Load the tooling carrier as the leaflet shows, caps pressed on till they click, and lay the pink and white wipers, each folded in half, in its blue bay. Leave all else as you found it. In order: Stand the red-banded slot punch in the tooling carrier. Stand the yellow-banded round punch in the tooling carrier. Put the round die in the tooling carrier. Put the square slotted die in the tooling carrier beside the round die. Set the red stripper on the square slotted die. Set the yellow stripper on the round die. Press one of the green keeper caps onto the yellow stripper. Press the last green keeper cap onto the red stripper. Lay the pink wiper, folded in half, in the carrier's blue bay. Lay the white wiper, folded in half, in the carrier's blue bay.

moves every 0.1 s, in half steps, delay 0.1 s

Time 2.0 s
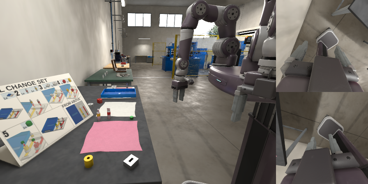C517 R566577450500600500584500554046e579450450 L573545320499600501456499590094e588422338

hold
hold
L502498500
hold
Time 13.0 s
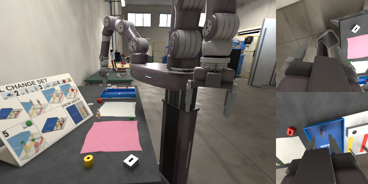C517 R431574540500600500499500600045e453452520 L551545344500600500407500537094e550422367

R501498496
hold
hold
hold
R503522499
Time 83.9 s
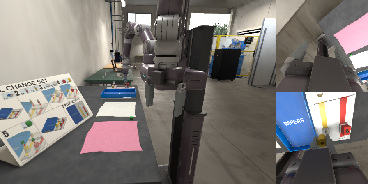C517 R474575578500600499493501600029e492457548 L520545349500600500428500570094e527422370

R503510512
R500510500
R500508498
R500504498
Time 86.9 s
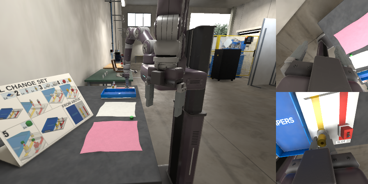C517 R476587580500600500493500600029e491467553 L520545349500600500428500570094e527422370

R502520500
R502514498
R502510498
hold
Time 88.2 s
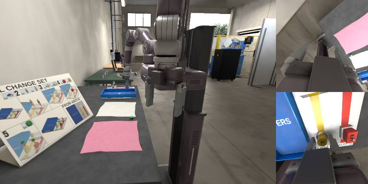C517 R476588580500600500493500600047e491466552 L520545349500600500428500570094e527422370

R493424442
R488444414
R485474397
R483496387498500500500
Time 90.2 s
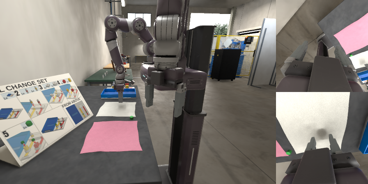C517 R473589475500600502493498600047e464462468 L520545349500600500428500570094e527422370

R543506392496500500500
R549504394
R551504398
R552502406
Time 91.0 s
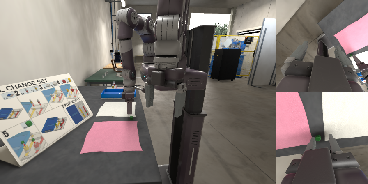C517 R490590437500600501493499600047e490463434 L520545349500600500428500570094e527422370

hold
hold
hold
hold
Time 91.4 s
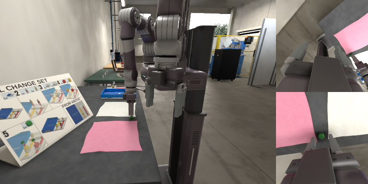C517 R491590435500600501493499600047e490463434 L520545349500600500428500570094e527422370

hold
R500500504
hold
hold
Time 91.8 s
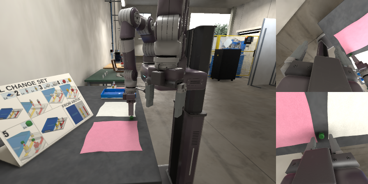C517 R491590436500600500493500600047e490463434 L520545349500600500428500570094e527422370

hold
R504512500
R506526498
R506534500
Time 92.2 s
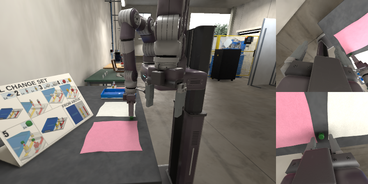C517 R492593435500600501493500600047e490466433 L520545349500600500428500570094e527422370

R504534500498502500500
R502526502
R500516502
hold
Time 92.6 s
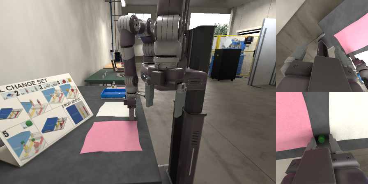C517 R492599435500600500494500600047e489472431 L520545349500600500428500570094e527422370

hold
hold
R502500502500500500460
R500500502500500500460
R500500502500500500465
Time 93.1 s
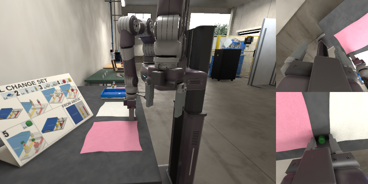C517 R492599435500600500494500600022e489472431 L520545349500600500428500570094e527422370

R500498502
R498490510
R493478526
R482472553
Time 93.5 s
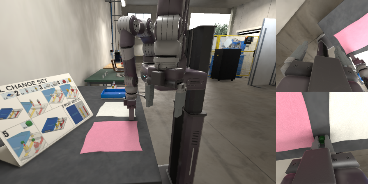C517 R492598436500600500494500600021e488470432 L520545349500600500428500570094e527422370

R470474581
R459480602
R453484608502500502500
R453486608e423492604
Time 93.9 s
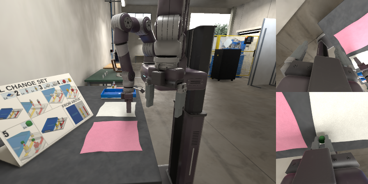C517 R485593453501600499494501600021e474466449 L520545349500600500428500570094e527422370

R451486606e429490613 Le500498500
R449486604
R447486604
R453482606
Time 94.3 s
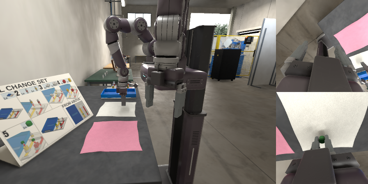C517 R475590474501600498494502600021e461463475 L520545349500600500428500570094e527422370

R463480610
R479476613504500500500
R493476614
R503476614
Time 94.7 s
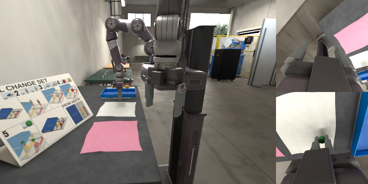C517 R468586497500600499494501600021e463458502 L520545349500600500428500570094e527422370

R509478614
R511478616
R513478616
R513480616
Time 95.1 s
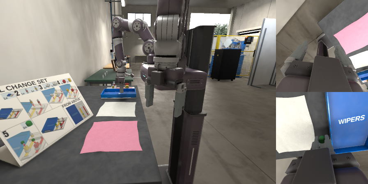C517 R470581520500600499494501600021e473453523 L520545349500600500428500570094e527422370

R511482614
R509482614
R509480616
R511482618
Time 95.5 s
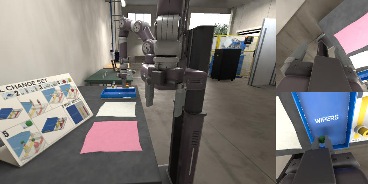C517 R473577546500600499494501600021e483452536 L520545349500600500428500570094e527422370

R513484618
R511486614
R509488612
R506494596
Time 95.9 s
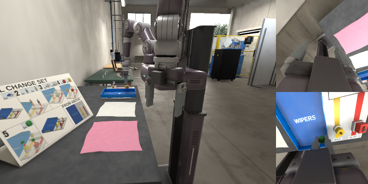C517 R475575567500600499494501600021e491454546 L520545349500600500428500570094e527422370

R505500574
R502506546
R501510520
R500510502
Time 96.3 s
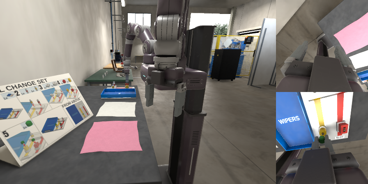C517 R476576581500600499494501600021e493458550 L520545349500600500428500570094e527422370

R500508498
R500506498
R500504498
R500502498
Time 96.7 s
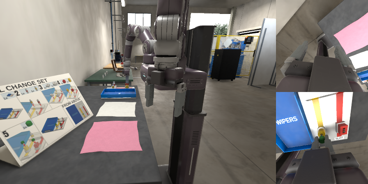C517 R476578581500600500494500600021e492460551 L520545349500600500428500570094e527422370

hold
hold
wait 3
R502498496
hold
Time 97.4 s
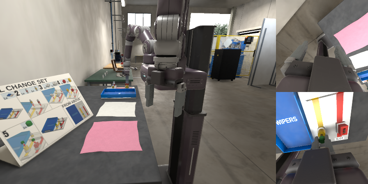C517 R476578581500600500494501600021e492460551 L520545349500600500428500570094e527422370

hold
hold
R500508498
R500516498502500500500
R500518498
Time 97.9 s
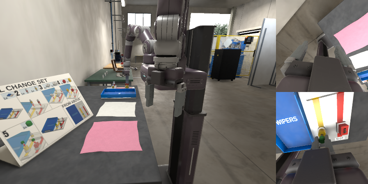C517 R476580580500600500494500600021e492461551 L520545349500600500428500570094e527422370

R500514500
R500512500
R502512498
R504514498
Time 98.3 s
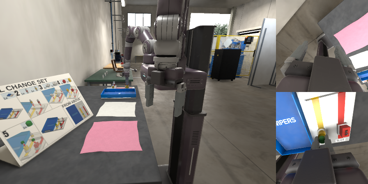C517 R476583580500600501494499600021e491463552 L520545349500600500428500570094e527422370

R504512498
R504514498
R504518498
R504520498
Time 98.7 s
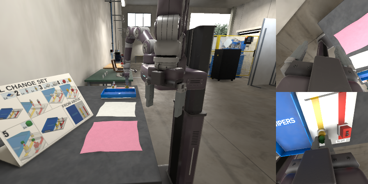C517 R476583580500600501494499600021e491464552 L520545349500600500428500570094e527422370

hold
hold
R504506498
R504494498
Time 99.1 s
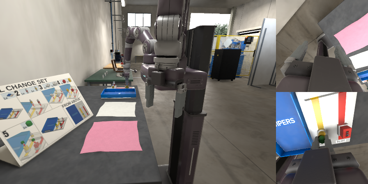C517 R476584580500600501494499600021e491464552 L520545349500600500428500570094e527422370

R504492498
hold
hold
R504492498502500500524
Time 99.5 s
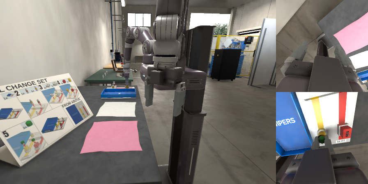C517 R476584580500600500494500600021e491464552 L520545349500600500428500570094e527422370

hold
hold
hold
R500496500
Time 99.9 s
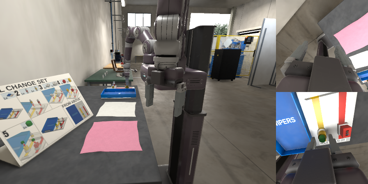C517 R476583580500600500494500600045e491463552 L520545349500600500428500570094e527422370

R496478494
R487460485
R466456459
R445464432
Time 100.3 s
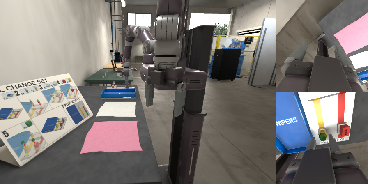C517 R473577577500600501494499600045e490457548 L520545349500600500428500570094e527422370

R432472417
R428480415498500500500
R428488415
R430492415
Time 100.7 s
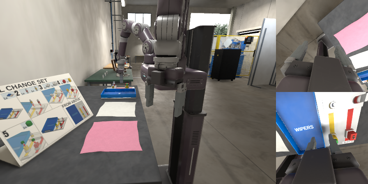C517 R460572562501600501494499600045e480453536 L520545349500600500428500570094e527422370

R430496411498500502500
R430502411
R430508411
R430514413
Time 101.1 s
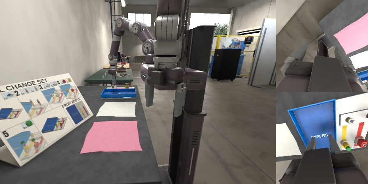C517 R444573542500600501494499600045e470453525 L520545349500600500428500570094e527422370

R432520413
R434524415
R436528413
R436532415
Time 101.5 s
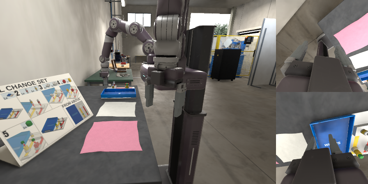C517 R431577527501600501494499600045e461458513 L520545349500600500428500570094e527422370

R436536415
R438536415
R438534415
R436530415
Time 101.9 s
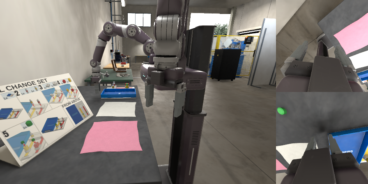C517 R416585507501600501494499600045e453468501 L520545349500600500428500570094e527422370

R436526415
R434520415
R436514419498500502500
R443510426
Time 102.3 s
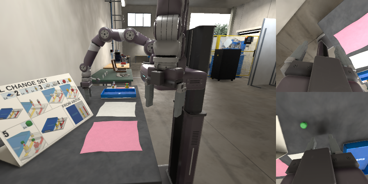C517 R404589492501600501494499600045e448479490 L520545349500600500428500570094e527422370

R457508444
R472504463
R487500483
R496500496
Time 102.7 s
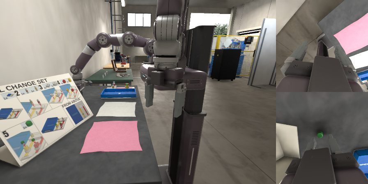C517 R396590482500600501494499600045e446485485 L520545349500600500428500570094e527422370

R500500500498500500500
hold
hold
R502498502
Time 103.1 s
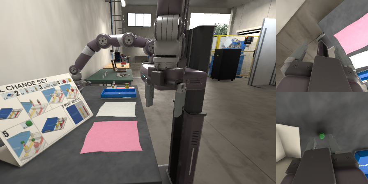C517 R395591482500600500494500600045e446486485 L520545349500600500428500570094e527422370

hold
R504506500
R506520498
R506530498
R506534500500500502500
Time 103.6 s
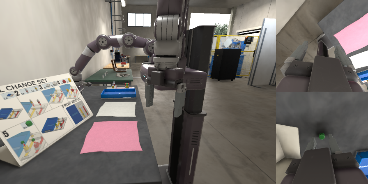C517 R396595481500600500494500600045e446488485 L520545349500600500428500570094e527422370

R504532500
R502522500
R502510502
R502502502
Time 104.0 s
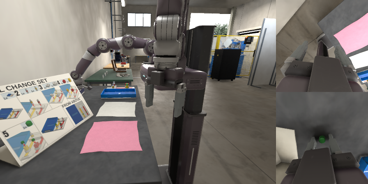C517 R396599481500600500494500600045e446493484 L520545349500600500428500570094e527422370

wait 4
R502498502
R502498504
hold
hold
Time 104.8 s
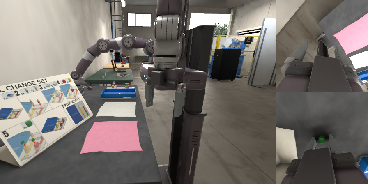C517 R397600482500600500494500600045e446492485 L520545349500600500428500570094e527422370

hold
R502498500500500500460
R502498500500500500460
R502498500500500500460
R502500502500500500490
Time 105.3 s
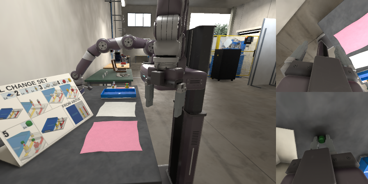C517 R397599481500600500494500600021e446492485 L520545349500600500428500570094e527422370

R506490508500500500490
R513476519500500500490
R524464543
R541462568
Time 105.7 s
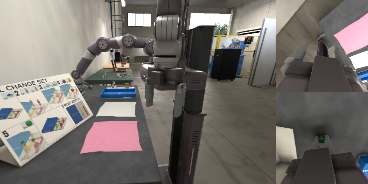C517 R399596486499600500494500600021e446487487 L520545349500600500428500570094e527422370

R552462586
R556464594
R556468594
R556468594
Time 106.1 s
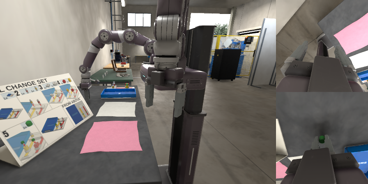C517 R408589501499600500494500600021e450474499 L520545349500600500428500570094e527422370

R556470594
R556470594
R558472593
R560474593
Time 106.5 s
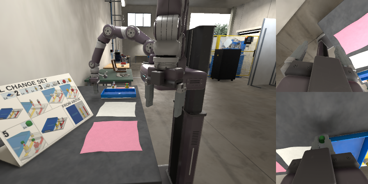C517 R420583520499600500494500600021e457465512 L520545349500600500428500570094e527422370

R562482593
R564492593
R566498591
R566496591
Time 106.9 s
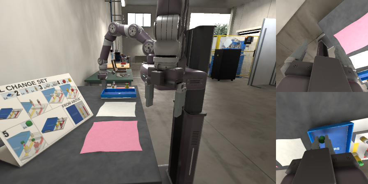C517 R432580539499600499494501600021e465462525 L520545349500600500428500570094e527422370

R566494593
R564492593
R564490593
R564488593
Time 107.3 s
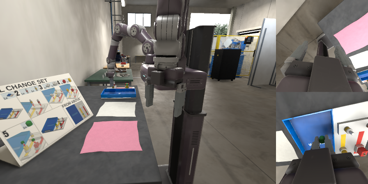C517 R447579560499600499494501600021e474461537 L520545349500600500428500570094e527422370

R562488593
R560488593
R560488593
R562488593
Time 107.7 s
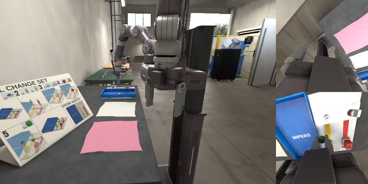C517 R458577577499600499494501600021e484462547 L520545349500600500428500570094e527422370

R562490591
R558492589
R550496578
R539500558
